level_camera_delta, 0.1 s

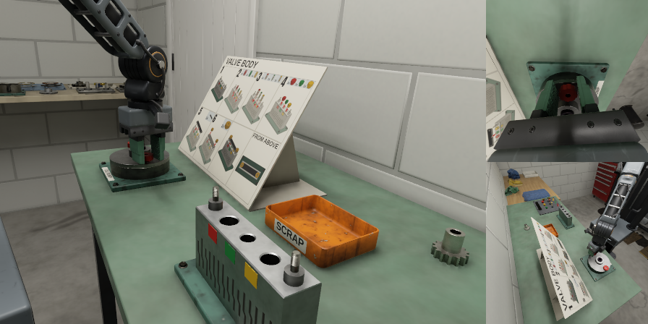R -193 231 693, 0 100 0, -74 0 -67, 34. Camera 297, 1 33 95, 100 -4 0

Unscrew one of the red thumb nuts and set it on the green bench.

R496499498500560500500
